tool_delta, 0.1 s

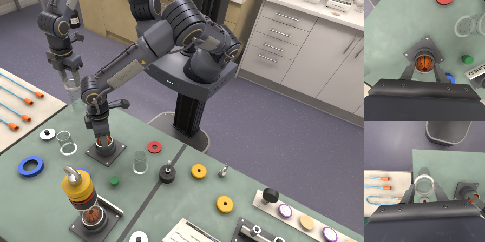R -355 603 697, 0 100 0, 93 0 -36, 49. L -198 681 495, 0 100 0, 34 0 -94, 50. Camera 762, 9 74 66, 99 -12 0

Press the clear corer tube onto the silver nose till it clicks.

R499501489500500500488 L500501490
